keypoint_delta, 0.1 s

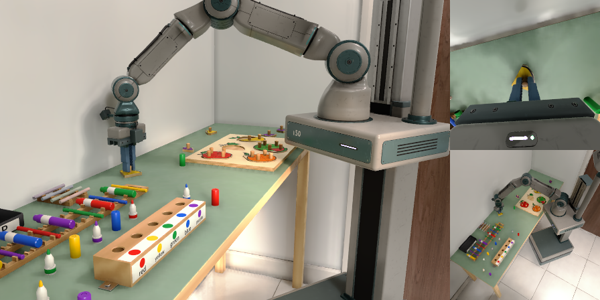R -276 344 1195, 0 100 0, 49 0 87, 11. Base. Camera 369, 0 24 97, 100 -1 0

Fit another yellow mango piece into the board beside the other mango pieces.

R503480504506500510495501491
